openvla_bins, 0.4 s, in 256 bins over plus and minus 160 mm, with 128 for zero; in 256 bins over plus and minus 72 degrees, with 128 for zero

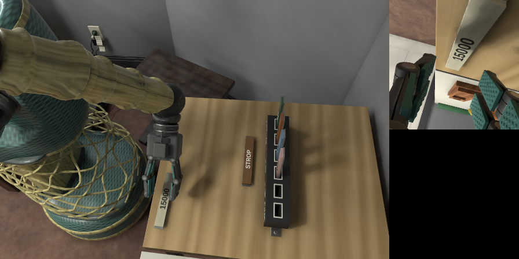R -84 156 846, -7 99 13, 98 9 -16, 54. Camera 850, -9 -52 -85

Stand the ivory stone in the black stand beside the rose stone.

129 134 133 128 127 128 123
